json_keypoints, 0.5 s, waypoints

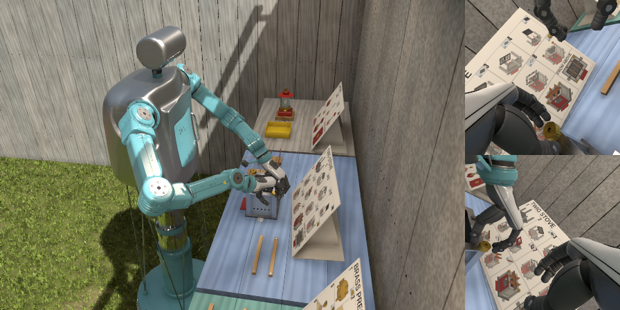R 495 -171 203, 28 19 -94, 77 54 34, 32, tips 16 23 124, 24 71 125, 6 70 125. L 495 -24 138, 0 1 -100, -95 30 0, 33, tips 15 -22 125, 24 -70 126, 6 -71 125. Base. Camera 613 -1352 1073, -19 85 -50, 98 20 -3
{"right": {"points": [461.4, -193.9, 315.6, 475.1, -184.8, 193.9, 515.3, -156.5, 211.8], "thumb": [15.5, 23.2, 124.1], "index": [24.3, 70.8, 125.4], "middle": [6.4, 70.2, 125.4]}, "left": {"points": [494.3, -24.6, 257.5, 469.4, -15.7, 137.5, 520.1, -31.6, 137.5], "thumb": [15.4, -22.4, 124.6], "index": [23.5, -70.3, 125.6], "middle": [6.2, -70.8, 124.9]}, "base": [0.0, 0.0, 0.000]}

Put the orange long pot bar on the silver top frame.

{"right": {"points": [461.2, -193.8, 315.6, 474.9, -184.6, 193.9, 515.2, -156.4, 211.8], "thumb": [15.8, 23.0, 124.4], "index": [24.3, 70.8, 125.3], "middle": [6.3, 70.0, 125.3]}, "left": {"points": [492.0, -3.3, 295.5, 475.2, 3.2, 175.3, 511.9, -7.8, 175.7], "thumb": [15.5, -31.2, 124.2], "index": [23.6, -63.2, 125.2], "middle": [6.1, -64.9, 125.3]}, "base": [0.1, 0.0, 0.000]}
